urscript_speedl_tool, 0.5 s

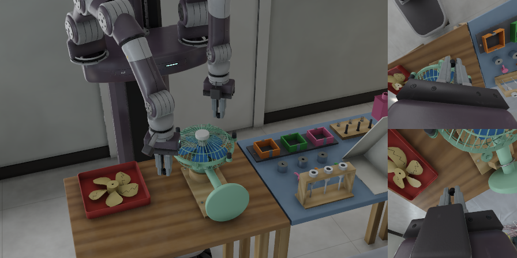R -110 900 1115, 0 100 0, 98 0 -19, 14. L 60 881 1388, 0 100 0, 95 0 -30, 14. Base. Camera 1792, -2 56 83, 100 3 0

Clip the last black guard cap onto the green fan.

speedl(in_tool([0.101, 0.140, -0.021, 0.01, -0.01, 0.02]), a=5) # right
rq_move(255) # right
speedl(in_tool([-0.043, -0.051, 0.017, -0.01, 0.01, -0.18]), a=5) # left
rq_move(255) # left
set_base([0.000, 0.000, 0.000])
